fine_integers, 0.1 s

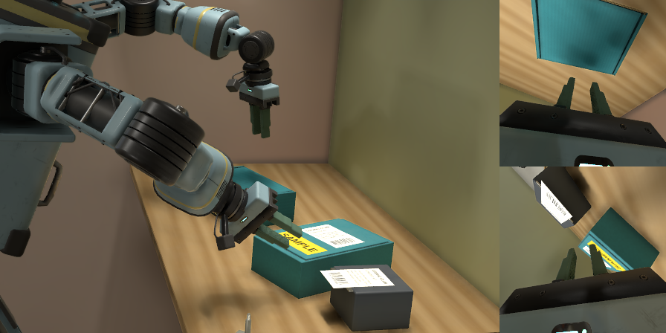R 477 -342 924, 86 -6 -51, -41 52 -75, 26. L 628 171 997, 14 2 -99, -17 99 0, 30. Base. Camera -144 -1603 1444, 37 89 -27, 93 -37 7
47712,-34193,92425,-10384,19194,-6626,2600,62829,17062,99676,-2562,29925,125,2992,0,0,0

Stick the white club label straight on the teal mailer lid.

46063,-37606,92209,-10965,17946,-8240,2600,62856,17077,99628,-2555,29932,127,2992,-3,2,1
